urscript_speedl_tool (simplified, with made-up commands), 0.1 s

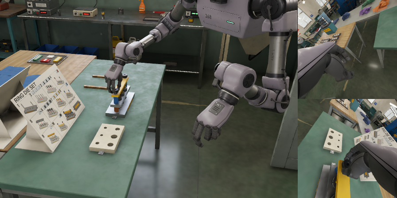R -166 714 1392, 1 100 1, -53 1 -85, 24, tips 15 29 124, 22 67 125, 5 69 125, -11 40 61, -27 38 56. L 189 555 749, 0 100 0, 81 0 58, 36, tips 15 -21 124, 23 -72 125, 5 -72 126, -11 -40 66, -27 -37 59. Base. Camera 869, 1 48 88, 100 -2 0

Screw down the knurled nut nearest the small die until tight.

right: speedl(in_tool([0.000, 0.003, 0.002, 0.00, 0.00, 1.93]), a=5)
right: rq_move(230)
right: set_thumb([0.000, 0.000, 0.000])
right: set_index([0.000, 0.000, 0.000])
right: set_middle([0.000, 0.000, 0.000])
right: set_ring([0.000, 0.000, 0.000])
right: set_little([0.000, 0.000, 0.000])
left: speedl(in_tool([0.000, 0.000, 0.000, 0.00, 0.00, 0.00]), a=5)
left: rq_move(159)
left: set_thumb([0.000, 0.000, 0.000])
left: set_index([0.000, 0.000, 0.000])
left: set_middle([0.000, 0.000, 0.000])
left: set_ring([0.000, 0.000, 0.000])
left: set_little([0.000, 0.000, 0.000])
set_base([0.000, 0.000, 0.00])
